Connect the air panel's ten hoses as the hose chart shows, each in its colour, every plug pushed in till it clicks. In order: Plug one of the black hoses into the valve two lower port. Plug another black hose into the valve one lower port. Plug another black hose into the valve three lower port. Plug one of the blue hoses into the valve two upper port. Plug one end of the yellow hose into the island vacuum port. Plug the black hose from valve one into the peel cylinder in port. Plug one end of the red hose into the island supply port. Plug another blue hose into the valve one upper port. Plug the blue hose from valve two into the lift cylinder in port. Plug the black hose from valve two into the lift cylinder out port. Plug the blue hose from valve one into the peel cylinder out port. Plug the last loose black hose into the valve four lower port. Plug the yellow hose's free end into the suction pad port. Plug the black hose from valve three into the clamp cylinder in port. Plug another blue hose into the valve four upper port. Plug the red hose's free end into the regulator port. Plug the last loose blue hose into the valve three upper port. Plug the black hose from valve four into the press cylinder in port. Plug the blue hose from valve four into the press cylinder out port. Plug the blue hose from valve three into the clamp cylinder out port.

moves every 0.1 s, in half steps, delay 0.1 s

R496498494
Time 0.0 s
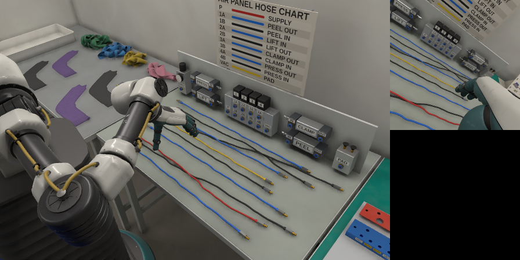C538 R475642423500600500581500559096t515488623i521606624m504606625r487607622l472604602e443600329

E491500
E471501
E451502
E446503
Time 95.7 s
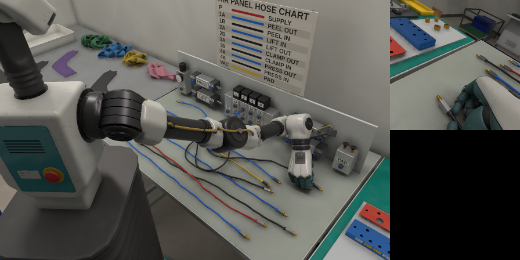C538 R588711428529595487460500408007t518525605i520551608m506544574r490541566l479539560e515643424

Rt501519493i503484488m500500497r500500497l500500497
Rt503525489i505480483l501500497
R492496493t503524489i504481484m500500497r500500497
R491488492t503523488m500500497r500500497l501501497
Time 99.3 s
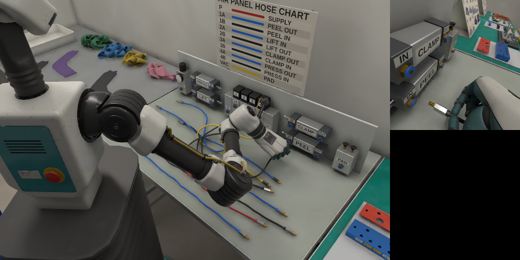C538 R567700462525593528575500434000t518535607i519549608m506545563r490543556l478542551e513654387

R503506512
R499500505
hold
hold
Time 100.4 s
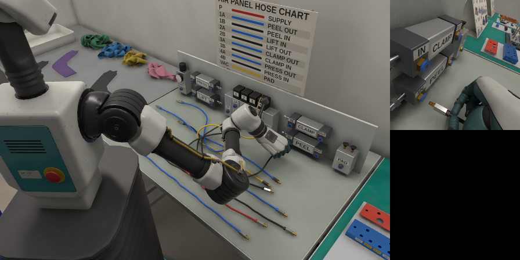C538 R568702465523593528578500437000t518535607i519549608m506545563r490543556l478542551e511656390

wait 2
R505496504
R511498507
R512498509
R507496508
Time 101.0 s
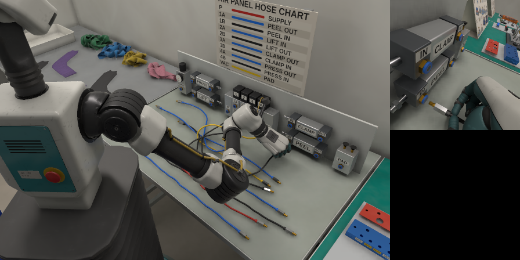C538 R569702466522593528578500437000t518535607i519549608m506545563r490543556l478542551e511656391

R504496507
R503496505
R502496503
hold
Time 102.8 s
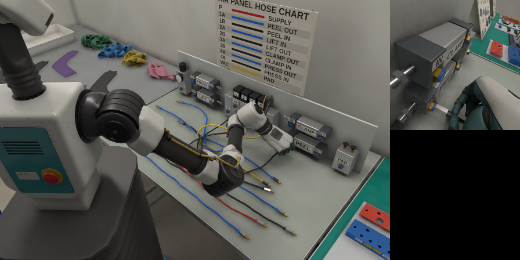C538 R573702469522593528578500437000t518535607i519549608m506545563r490543556l478542551e510657398

R498496501t500501499i499508499m500500506r500499505l501498505
R498494501t500496501i498513500m500499507r500498506l501497508
R497488499t500495501i498513500m500499505
R495482496t501495501m500500503r500500502
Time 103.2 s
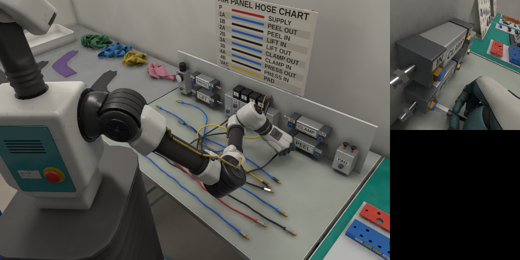C538 R573702469523593529578500438000t517535606i519555607m506545568r490541561l479540555e510657396

R489470488i499502501m500500502r500500502
R483460482t500500499i500499500m500500502r500500502
R485468486m500500502r500500502
Ri500499500m500500502r500500502
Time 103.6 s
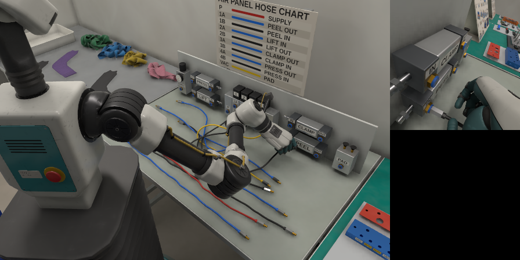C538 R571697467523593528578500437008t518530607i518563608m506544571r490541564l479539559e514654392

Rt500501500m500500502
hold
Rm500500501
B500503498
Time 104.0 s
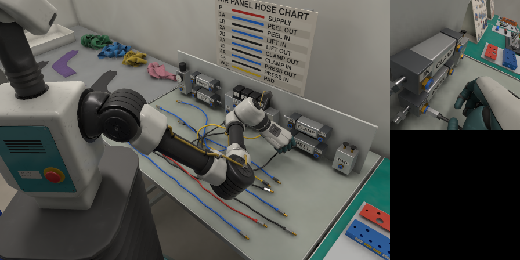C538 R571696466523593528578500437007t518531606i518563608m506544573r490541566l479539559e515652391

B499512491
B497525481
B496537472
R487488498 B496548465
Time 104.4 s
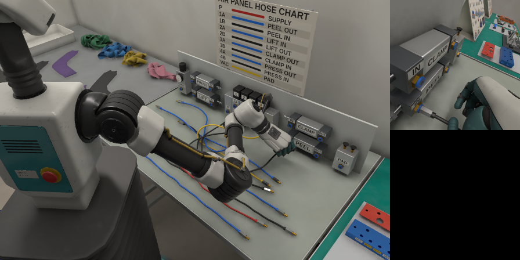C538 R569697462523593527576500435007t518531606i518563608m506544574r490541566l479539559e510652388

B496555459
B495560455
B495560454
B495557456
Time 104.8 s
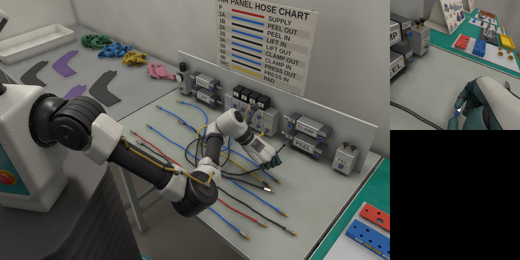C538 R552695444526593524568500427007t518531606i518563608m506544574r490541566l479539559e486652376

B495552461
B496543468
B497531477
B499518486
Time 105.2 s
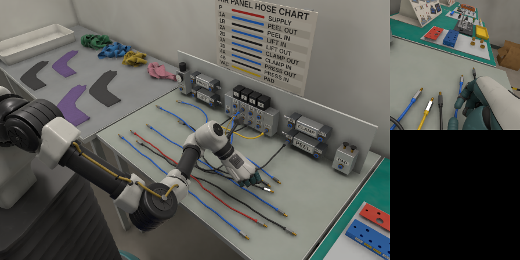C538 R534695426529593521559500419007t518531606i518563608m506544574r490541566l479539559e462650365

hold
hold
hold
hold
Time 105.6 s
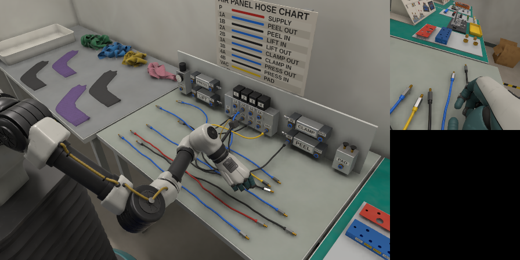C538 R531696423529593521557500418007t518531606i518563608m506544574r490541566l479539559e457651364

hold
hold
hold
hold
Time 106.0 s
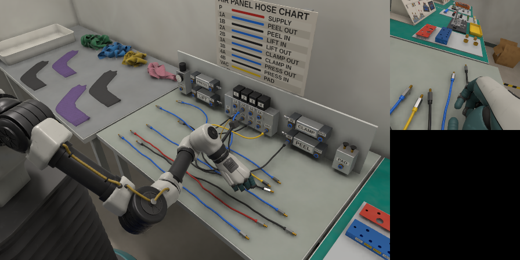C538 R531696423530593521557500418007t518531606i518563608m506544574r490541566l479539559e457651364

R498498487499506501500
R497498480499516501500
R496500469497526503500
R499502460499532504500
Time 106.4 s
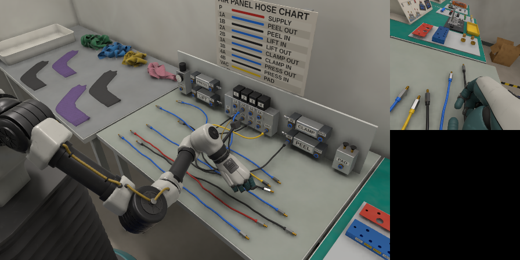C538 R531696422530594518553500415007t518532606i518563608m506544574r490541566l479539559e457651365

R500502456497534506500
R502500455497536506500
R502502455497536506500
R502502455499536504500
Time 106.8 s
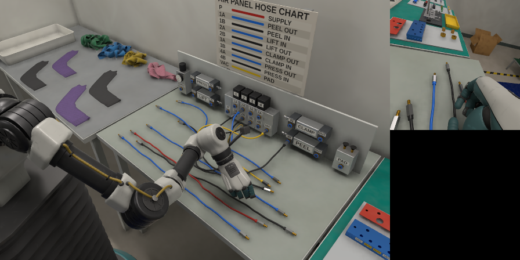C538 R531697414529595510532500405007t518532606i518563608m506544574r490541566l479539559e458650367

R499502455500536506500
R499500455500536506500
R499500455499536507500
R500500456499536507500
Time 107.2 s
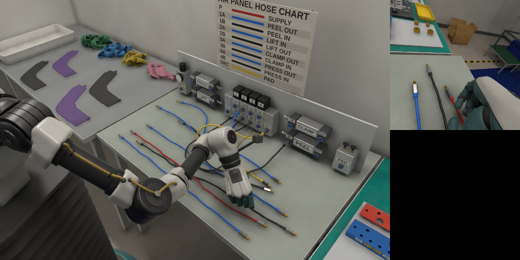C538 R532699405527596502506500400007t518531606i518563608m506544574r490541566l479539559e460649369

R499506458500536506500
R499514458502534504500
R498518465502526504500
R497514475500518503500
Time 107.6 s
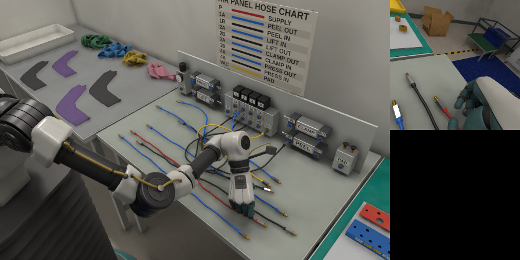C538 R533701397522597496481500402007t518532606i518563608m506544574r490541566l479539559e462647373

R494506486
R494498492500504500500
hold
hold
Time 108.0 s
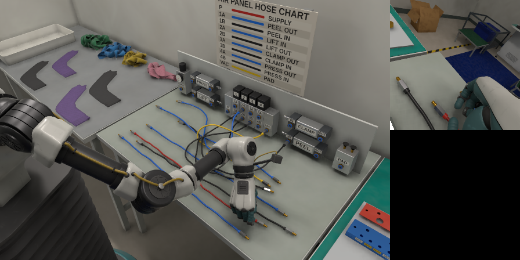C538 R533704394520598494473499404007t518532606i518563608m506544574r490541566l479539559e463647375

R494496494
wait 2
R493496493
hold
R493496493
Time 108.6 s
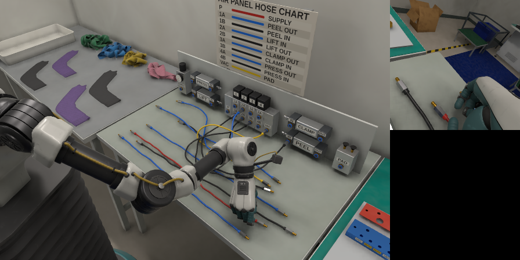C538 R533704394519598494473499404007t518532606i518563608m506544574r490541566l479539559e463647375

hold
hold
hold
R497516497501500499500
R500536497503500497500
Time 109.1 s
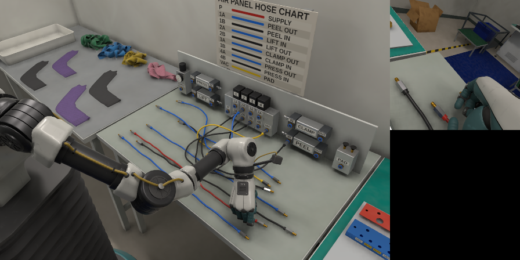C538 R533704394520598494473499404007t518532606i518563608m506544574r490541566l479539559e463647375

R497540497
R494524497
R493510496
R493504496
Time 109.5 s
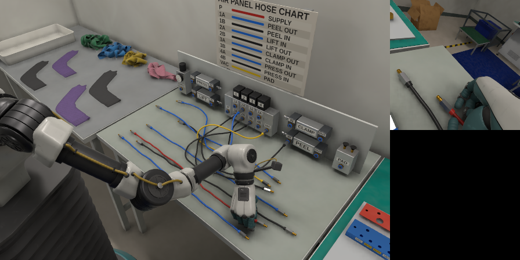C538 R534711394521598495473501404007t518531606i518563608m506544574r490541566l479539559e461650379

hold
Rt500505500i501495500
hold
hold
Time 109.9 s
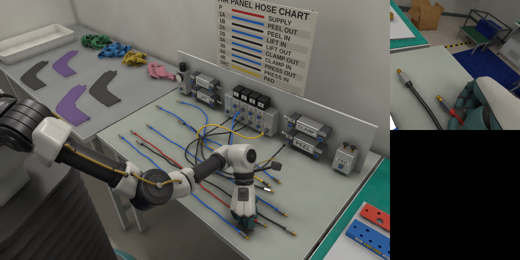C538 R534711394521598495473501404005t518532606i518561608m506544574r490541566l479539559e460651380

Rt499499500i500495500
Ri500495500
hold
Ri501495500
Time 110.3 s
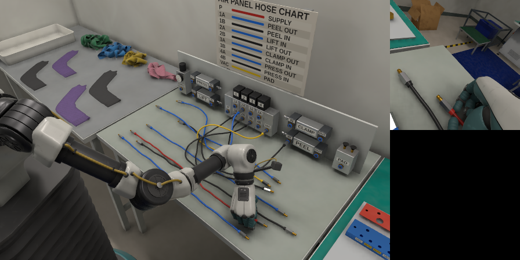C538 R534711394521598495473501404003t518532606i519556608m506544574r490541566l479539559e461651380

Ri501495500
Rt500504498i501497498
Rt501515493i502489492m500500498r500500498l500501498
Rt503523487i504482485m500500497r500500497l501500497
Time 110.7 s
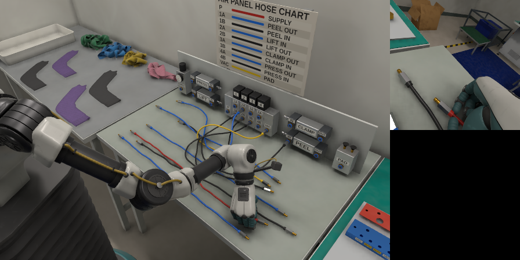C538 R534711394521598495473501404001t518533606i520552607m506544574r490541566l479539559e461651380

Rt503524485i505480484m500500497
Rm500500497r500500497l501501497
R493492490t503524486m500500497r500500497l501500498
R493484490t503524485i505480485m500500497l500500498
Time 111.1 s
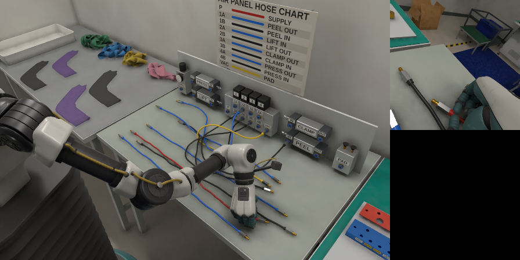C538 R534711395521598496473501404000t518536605i519551606m507544570r490541562l479540556e460651380

R494474492m500500497r500500497l500500498
R494466494t502521487i504481486m500500497l500500498
R493460496t502517490i504484489m500500497r500501497l500501498
R493460496t501513494i502488493m500500497r500501497l500501498
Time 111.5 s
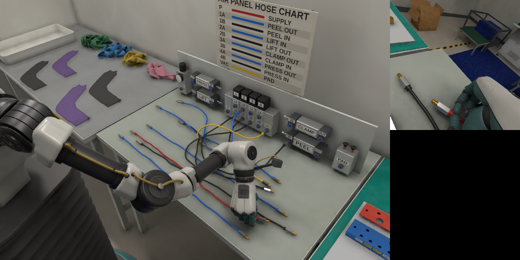C538 R534707394520598495473501404000t518536606i519551607m507544566r490540559l479540553e461649377

R494472494m500500497
Rt501513493r499501498l500501499
Ri502488492m500501498l500501499
Rr499502499
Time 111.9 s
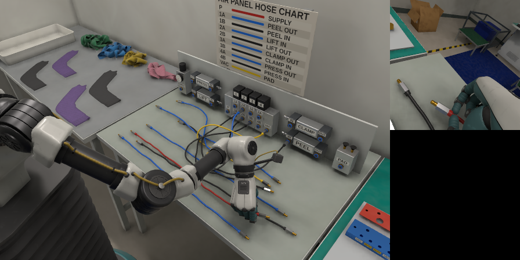C538 R534702394521598495473501404000t518536607i520551608m507544563r490542556l478541551e463647374

hold
R493492502500498497500r500501500
R492486512498494493500
R489478526497486486500
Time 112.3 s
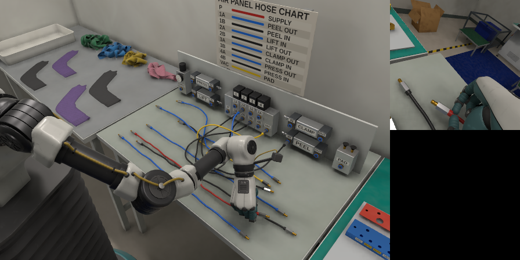C538 R534702395522598495474501403000t518536607i519551608m507545562r490543556l478542551e463647374

R487472543495480482500
R487468554497476480500
R487468565500472483500
R488470568500470486500
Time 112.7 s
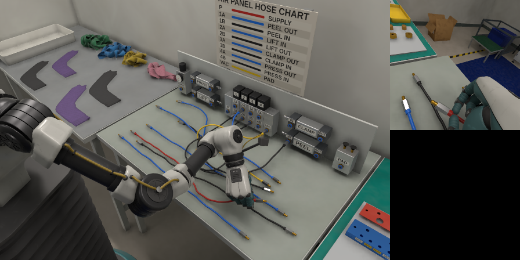C538 R533697405534594496489500401000t518536607i519551608m507545562r490543556l478542551e460650375

R486470572500468489500t502514492i503487491m500500501
R488468574501468490500t502517490i503485489
R488468574503468491500
R486468572501468496500t501514492i503487491
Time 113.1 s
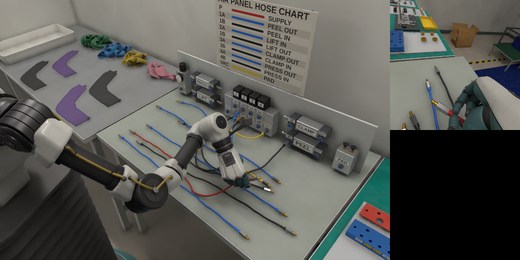C538 R531691421540591505511500401000t518536607i519551608m507545563r490543556l478542551e456656381

R486468572500468500500t501513493i502488492
R489472564500472503500
R491478550499478504500
R494484530499486504500i502488492
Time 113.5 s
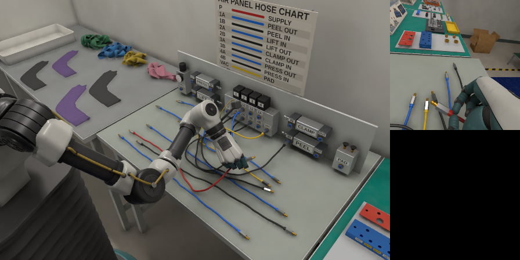C538 R529685436538592513532500405000t518536607i520551608m507545563r490543556l478542551e453659390

hold
hold
hold
hold
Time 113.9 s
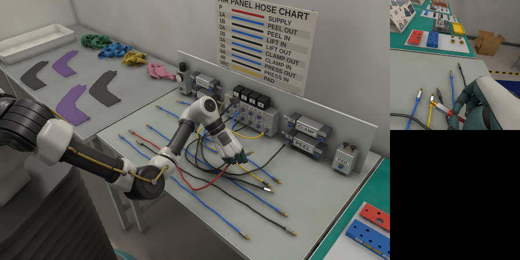C538 R529684439536592514536500407000t518536607i519551608m507545563r490543556l478542551e452659393

B500500501
B504500510
B511499526
B519499543
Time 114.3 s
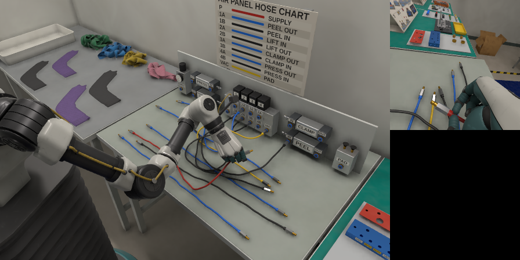C538 R528684443536592515538501407000t518536607i519551608m507545563r490543556l478542551e452659395

B525499556
B527499562
B526499561
B523499554
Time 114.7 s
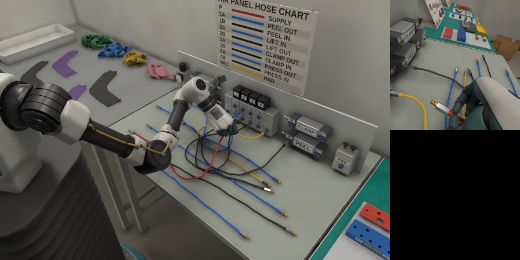C538 R522684482532592521553500415000t518536607i519551608m507545563r490543556l478542551e455659419

B518500541
B510500523
hold
hold
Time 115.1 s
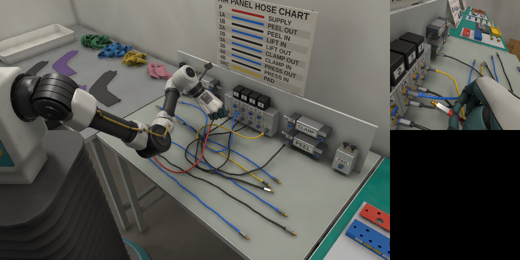C538 R515684504531592524561500421000t518536607i519551608m507545563r490543556l478542551e454659439

hold
hold
hold
hold
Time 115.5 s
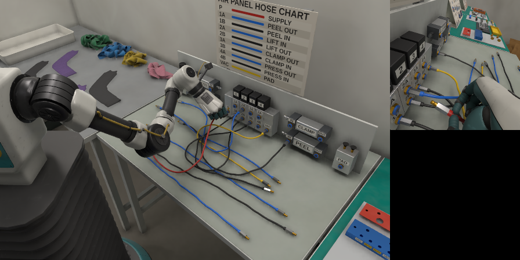C538 R515684504530592524561500421000t518536607i519551608m507545563r490543556l478542551e453659441

R493500508498496504500
R490506522494490506500
R487522537492482509500
R484538544488480511500
R488554548488480511500
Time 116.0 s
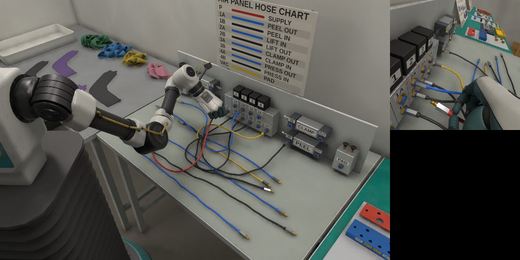C538 R514687508525594522566500425000t518536607i519551608m507545563r490543556l478542551e451659445

R495564547490482510500t501516491i503486490
R503554537492488507500t502518489i504484488
R506538527498492504500t502520487i504482486
R504516514500496500500t503522485i505480484
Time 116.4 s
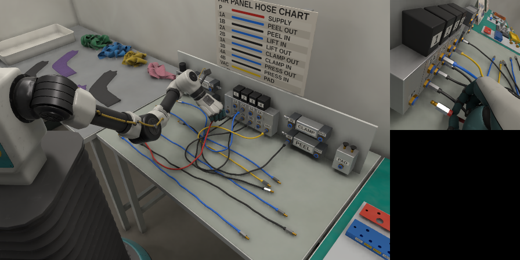C538 R512699518515597517575500433000t518536607i519551608m507545563r490543556l478542551e445657456

R499504503t503524483i505478482
Ri505479482
Rt502520487i504482486m500500499r500501499l500501499
Rt501516491i503486490m500501498r500501498
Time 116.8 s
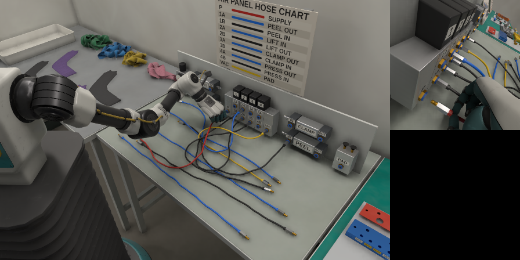C538 R513702520515597517576500435000t518536607i519551608m507545563r490543556l478542551e444656459

Rt501513493i502488492r500501499
hold
R499494498m500499501r500500501l500500501
hold
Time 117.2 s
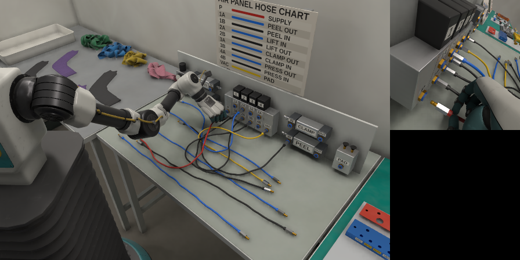C538 R513702520515597517576500435000t518536607i520551608m507546561r490544555l478543550e444656459

hold
hold
hold
R504496502l501499500
R510496506
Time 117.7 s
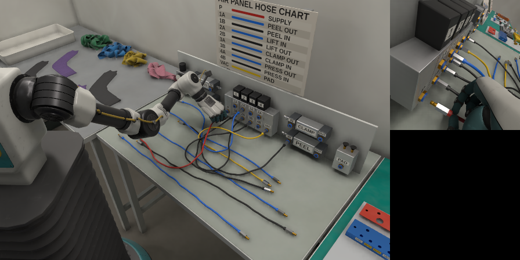C538 R513702520515597517576500435000t518536607i520551609m507545562r490544556l477543551e444655459

R508494507
R506494506
R505496504
R505496504
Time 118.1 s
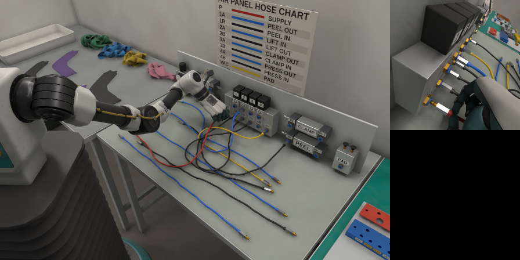C538 R516702522515597517576500435000t518536607i520551609m507545562r490544556l478542551e444653462

hold
hold
Rt501516490i502485489
Rt502518488i503483487
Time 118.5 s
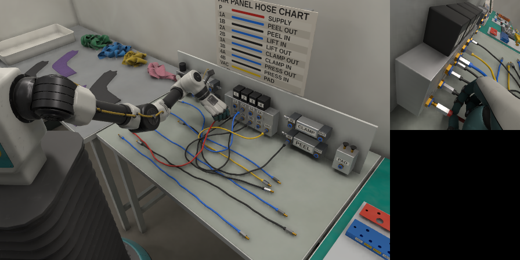C538 R516702522515597517576500435000t518536607i520551609m507545562r490544556l478542551e444652463

Rt502521486i504482485
R501494502t503524483i505479482
R505494509t503526481i505477480
R511492515
R516492516
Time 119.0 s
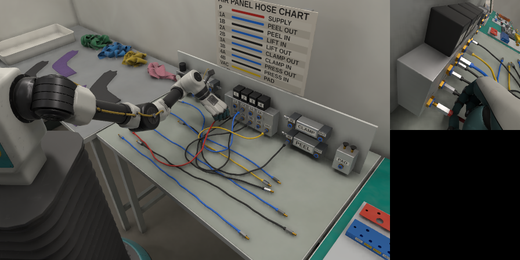C538 R517702523515597517576500435000t518536607i519551608m507545562r490544556l478542551e444651464

R516492516
hold
hold
R509492508i506477480
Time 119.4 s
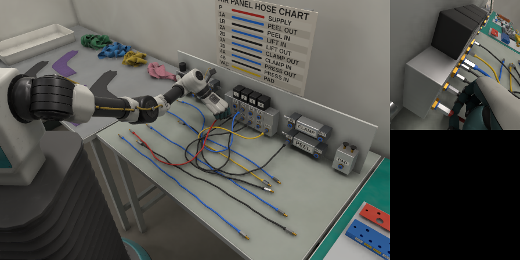C538 R518702524515598516576500435000t518537607i519551608m507545562r490544556l478542551e444647468

hold
Rt504525482i506478481r500499500
R505492504t503519488i504484487m500500502r500498502l500499501
R499492498t501506497i501499496m500499504r500499503l501499503
R499492498t500496499i499510499m500499510r500497507l501498507
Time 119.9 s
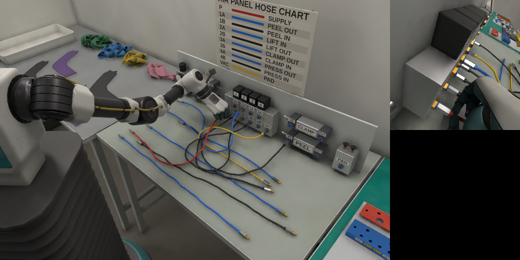C538 R518702524515597517576500435000t518536607i519552608m507545563r490542557l478541551e444647468

R499492498t500494500i499511500m500499506r500498508l501499505
R497486495t500493501i498511501m499500506l500499503
R492480493t501496500r500501503l500500502
R484472493500496500500t500499500i499505501r500500502
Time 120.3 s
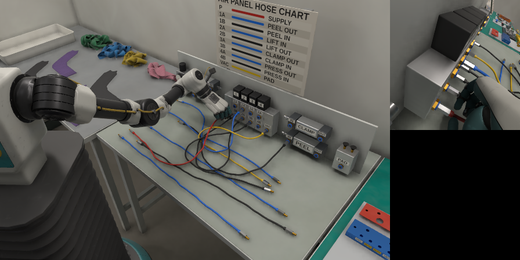C538 R518701524515597517576500435007t517531607i518562608m506544571r490540565l479539557e444649466

R473462497501492502500t500501500i500501500m500500502r500500501
R455456503499482503500i500498500l500500502
R441456511498474501500t500501500
R431472521500466500500m500500501
